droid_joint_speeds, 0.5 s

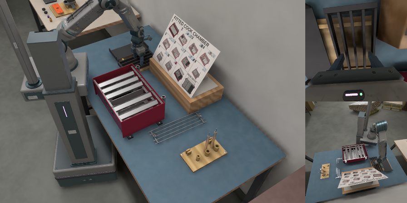R joints 92 47 24 112 -38 29 25, 195 -448 51, -1 0 -100, -91 -41 1, 74. Torso joints 542. Base. Camera -1284 -351 1252, 67 -9 -74, -13 -99 0

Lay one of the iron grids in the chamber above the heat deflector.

[-0.01, 0.00, -0.01, 0.00, -0.01, -0.01, 0.01, 0.74, 0.000, 0.000, 0.000, 0.000]
